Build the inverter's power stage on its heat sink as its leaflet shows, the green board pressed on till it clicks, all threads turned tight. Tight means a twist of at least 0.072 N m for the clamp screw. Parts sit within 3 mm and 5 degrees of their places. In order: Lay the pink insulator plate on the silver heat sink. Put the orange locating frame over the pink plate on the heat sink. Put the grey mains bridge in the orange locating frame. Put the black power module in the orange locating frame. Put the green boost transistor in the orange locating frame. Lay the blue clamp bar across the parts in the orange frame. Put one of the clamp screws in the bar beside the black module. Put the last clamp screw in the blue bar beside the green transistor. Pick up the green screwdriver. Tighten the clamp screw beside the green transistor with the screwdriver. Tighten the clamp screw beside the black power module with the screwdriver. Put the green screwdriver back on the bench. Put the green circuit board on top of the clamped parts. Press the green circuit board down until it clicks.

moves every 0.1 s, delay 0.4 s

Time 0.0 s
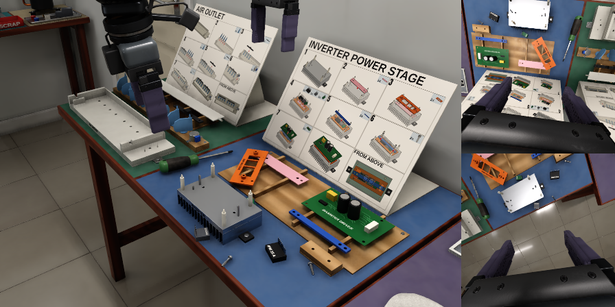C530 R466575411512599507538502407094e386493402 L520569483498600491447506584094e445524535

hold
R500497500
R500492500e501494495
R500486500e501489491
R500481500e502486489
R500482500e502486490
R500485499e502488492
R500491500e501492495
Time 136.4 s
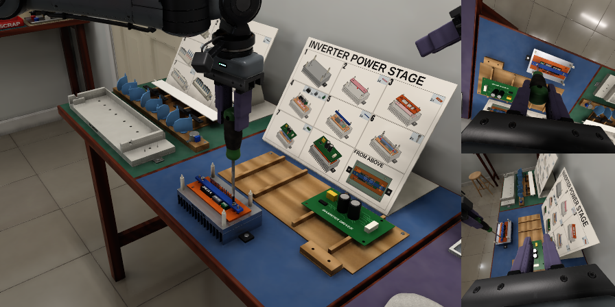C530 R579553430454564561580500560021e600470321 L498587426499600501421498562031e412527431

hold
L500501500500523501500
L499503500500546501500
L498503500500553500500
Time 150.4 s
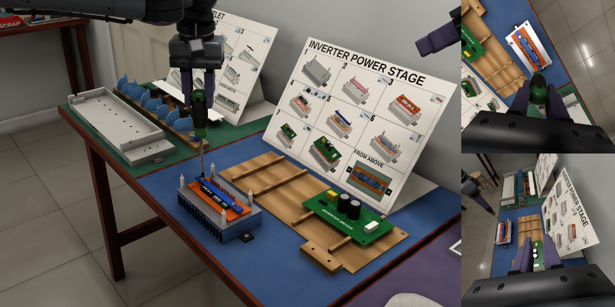C530 R579553430454564561580500560021e600470321 L482588449500600501401499512031e401523417

L500501500500525500500
L500502500500546500500
L499502500500556500500
L499501500501557500500
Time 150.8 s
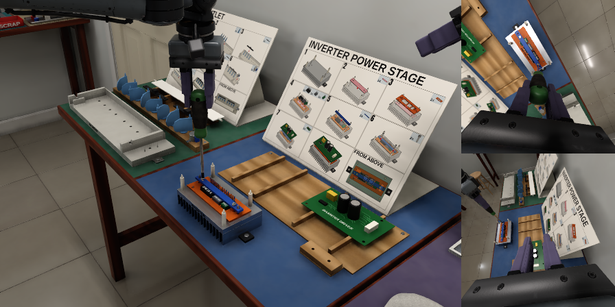C530 R579553430454564561580500560021e600470321 L482588449500600501401500512031e401523417

L499502500501558500500
L500502500501558500500
L500502501500558500500
L499502501500559500500
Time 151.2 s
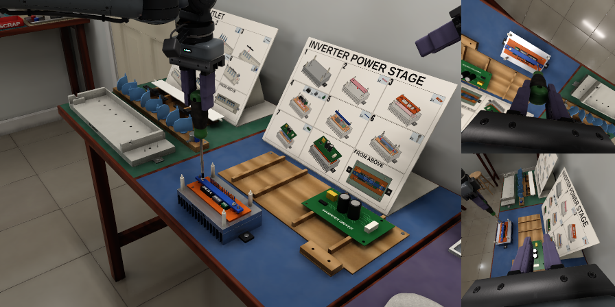C530 R579553430454564561580500560021e600470321 L482588449500600501424500565031e400522413

L499502501501558500500
L499502501501558500500
L500502501501558500500
L500502501501558500500
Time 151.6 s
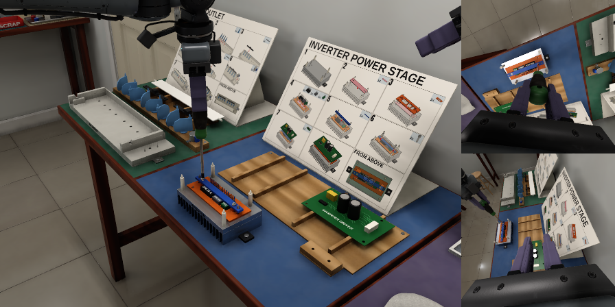C530 R579553430454564561580500560021e600470321 L482588449502600500503500600031e402522407

L500502501501558500500
L500502501500558500500e509503501
L500502501500558500500
L500502500501559500500
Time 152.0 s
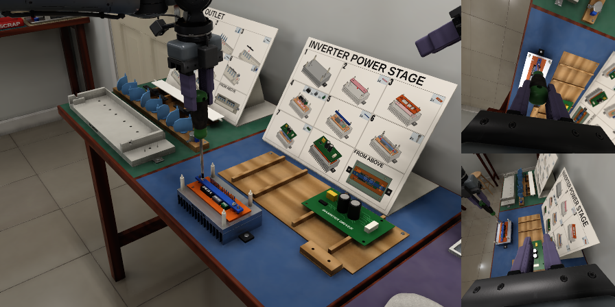C530 R578553430454564561580500560021e600470321 L482588449501600499579500561031e406523404

L500502500500558500500
L501502501500558500500
L501502500500558500500
L500502500500558500500e507503505
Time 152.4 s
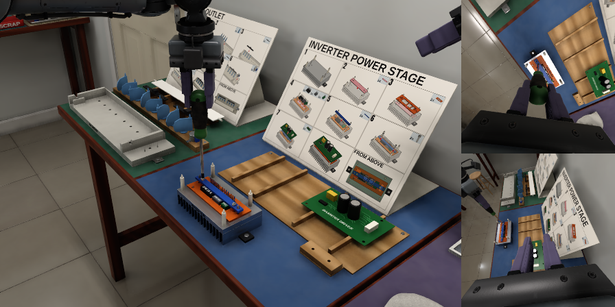C530 R579553430454564561580500560021e600470321 L482588449500600498597499477031e411524403

L500502499500558500500e499502508
L500501500500554499500
L500498500500534500500
L501494500500507500500
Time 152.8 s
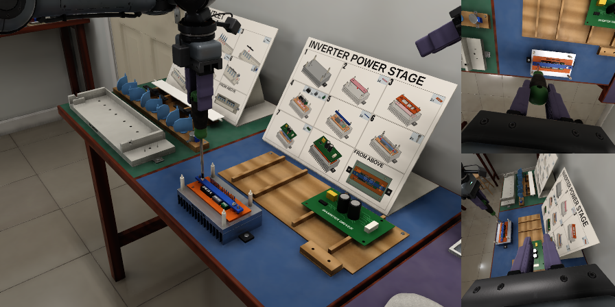C530 R579553430454564561580500560021e600470321 L482588449499600498544499410031e419526403

L500494500500477500500
L499498500500453500500
L499500501500444500500
L500500501500442500500
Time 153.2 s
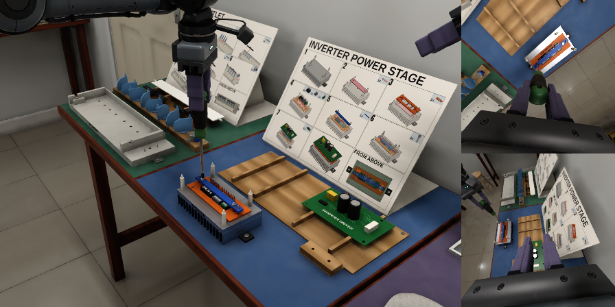C530 R579553430454564561580500560021e600470321 L482588449498600500473499404031e421526403

L501499500501442500500
L499499501501442500500
L498500501500442500500
L500500500500443500500
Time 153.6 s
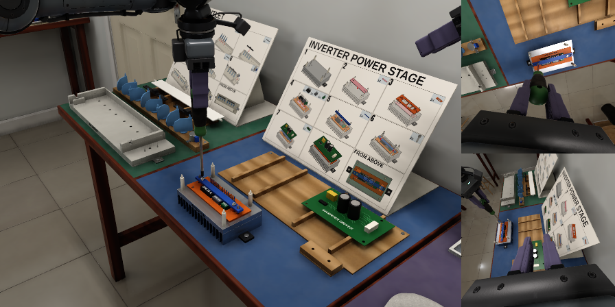C530 R578553430454564561580500560021e600470321 L482587449499600498529499404031e419525401

L500500499500442500500
L499500500500442500500
L499500500500442500500
L500500499500443500500
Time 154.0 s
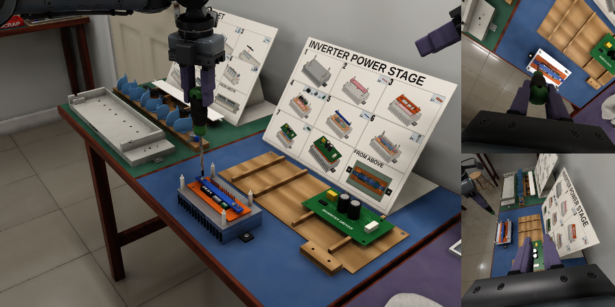C530 R578553430454564561580500560021e600470321 L482587449500600498593499463031e412524402

L500500499500442500500
L500500500500442500500
L500500500500442500500
L500500499500442500500
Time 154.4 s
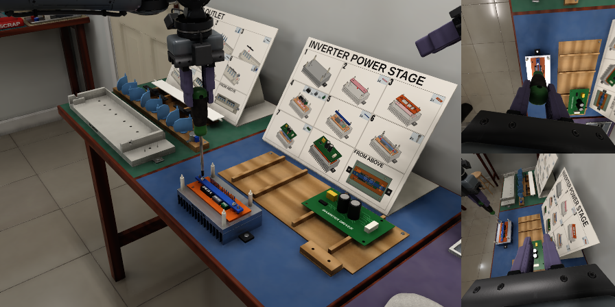C530 R579553430454564561580500560021e600470321 L482587449501600499588499548031e406522403

L501500500500442500500
L501499500500443500500
L501500500500442501500
L500500500500442501500
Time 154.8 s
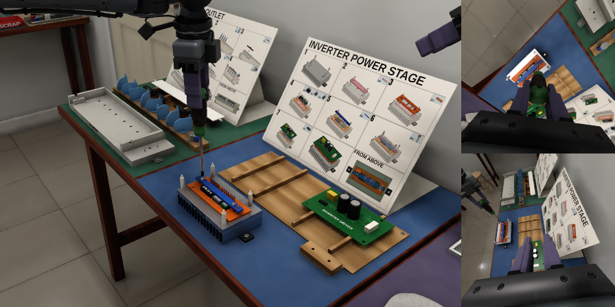C530 R579553430454564561580500560021e600470321 L482587449502600500529500596031e401522407

L501500500500442500500
L501500500500446499500
L500502500500467500500
L500503500500489500500
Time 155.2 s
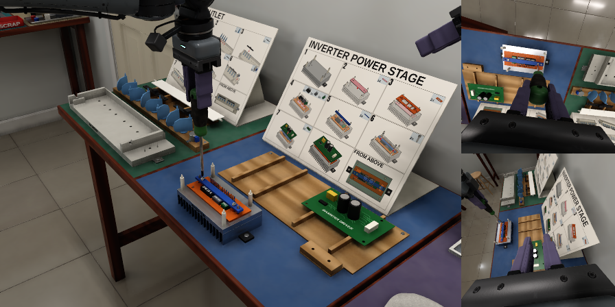C530 R579553429454564561580500560021e600470321 L482587449500600502435499576031e400522414

hold
hold
hold
L500502500500525500500
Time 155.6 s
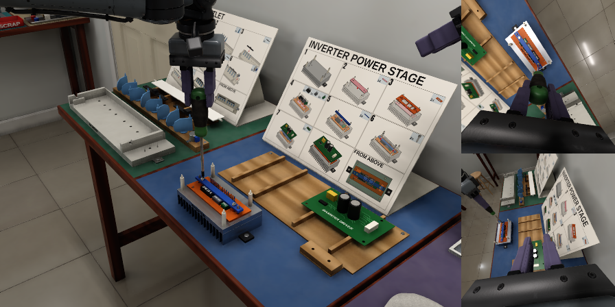C530 R579553430454564561580500560021e600470321 L482587449499600502401499513031e401523418

L499503500500549500500
L499502500500557500500
L499501501500558500500
L499501501501558501500
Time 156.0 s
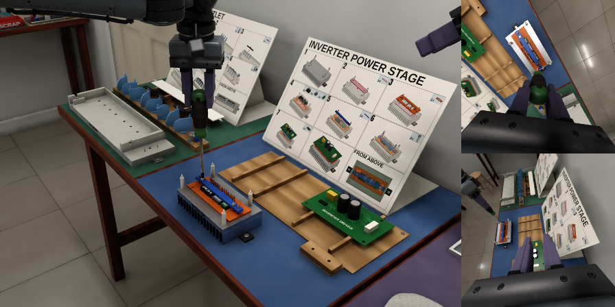C530 R579553430454564561580500560021e600470321 L482588449500600502401499512031e401523418

L499502500501557500500
L498502502500558500500
L500502500501559500500
L500502501501558500500
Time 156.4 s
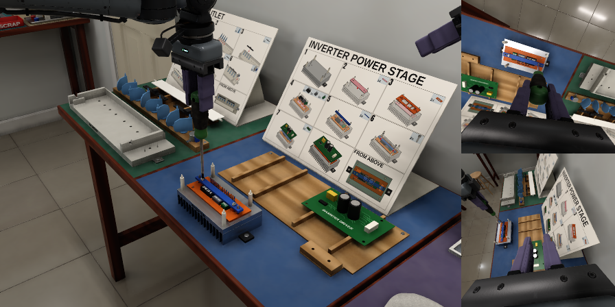C530 R579553430454564561580500560021e600470321 L482588449501600501441500580031e401522411

L500502501501558500500
L500502501500558500500
L500502501500558500500
L500502501501558500500
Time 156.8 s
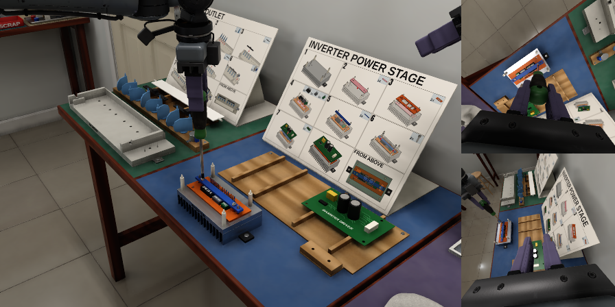C530 R579553430454564561580500560021e600470321 L482588449502600500514500599031e402522406

L500502501501558500500
L500502501500558500500
L500502501500558500500e510504502
L501502500501558500500
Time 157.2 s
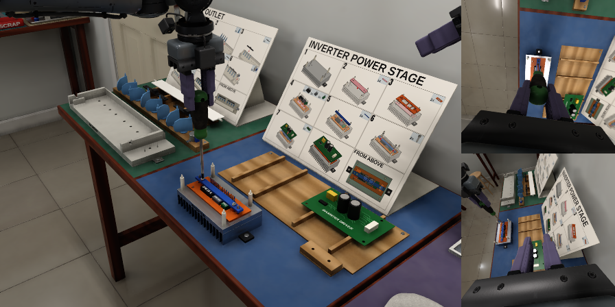C530 R579553430454564561580500560021e600470321 L482588449501600498591500542031e407523403

L500502500500558500500
L500502500500558500500
L501502500500558500500e506503506
L500502500500559500500
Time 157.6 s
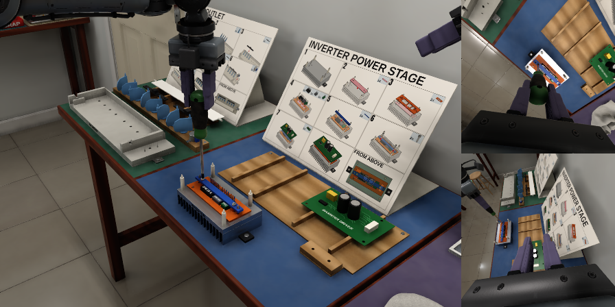C530 R579553430454564561580500560021e600470321 L482588449500600498590499456031e413524403

L500501500500555499500e501502506
L501497500500533500500
L500494500500508500500
L501495500500477500500
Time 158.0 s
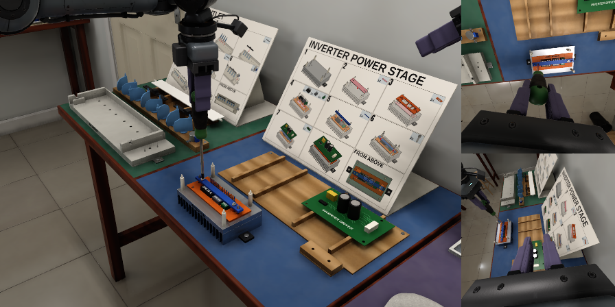C530 R579553430454564561580500560021e600470321 L482588449498600499523499403031e418526404

L500498501500453500500
L499499501500444500500
L500500500501442500500
L500500500501442500500
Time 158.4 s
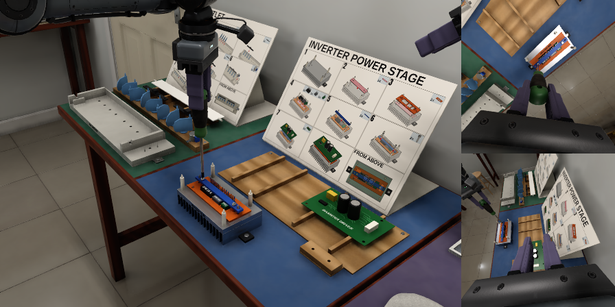C530 R579553430454564561580500560021e600470321 L482587449498600499473499404031e421526402

L499500501500442500500
L499500500500442500500
L499499500501442500500
L499499500501442500500
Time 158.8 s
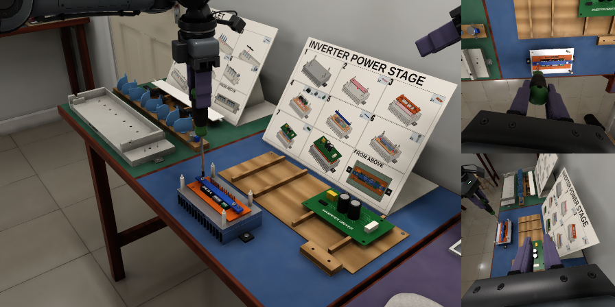C530 R579553429454564561580500560021e600470321 L482587449499600498550499413031e416525402

L500500500500443500500
L500500500500443499500
L499500499500442500500
L499500499500442500500
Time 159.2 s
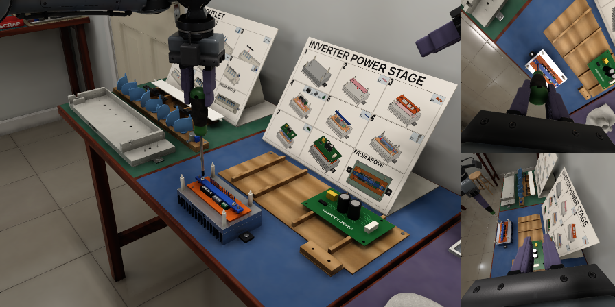C530 R579553430454564561580500560021e600470321 L482587449500600499599500484031e409523403

L501500500500442500500
L500500500500442500500
L501500500500442500500
L500500500500442500500
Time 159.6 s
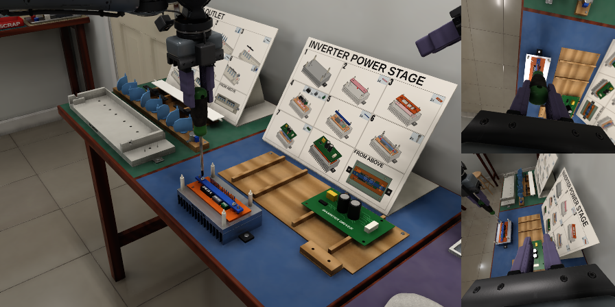C530 R578553430454564561580500560021e600470321 L482587449501600499575500566031e404522405

L500500499500442500500
L500500499500443500500
L501500500500443500500
L501500500500442500500
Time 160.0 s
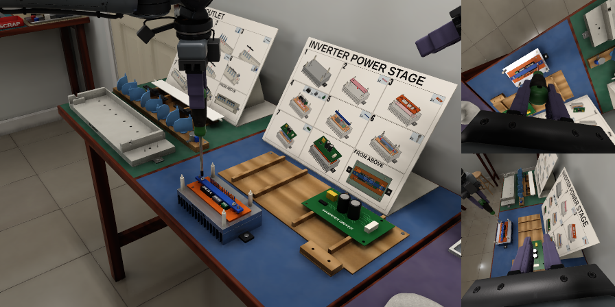C530 R579553430454564561580500560021e600470321 L482587449502600501495499600031e400522409

L501500501500446500500
L500501501500467500500
L500503500500488500500
hold
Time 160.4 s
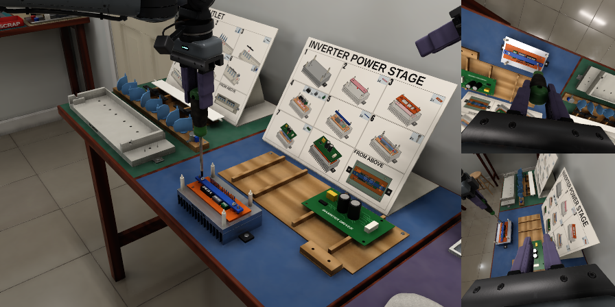C530 R579553430454564561580500560021e600470321 L482587449500600502420499560031e400522415

hold
L500500500
hold
L500500500500504500500
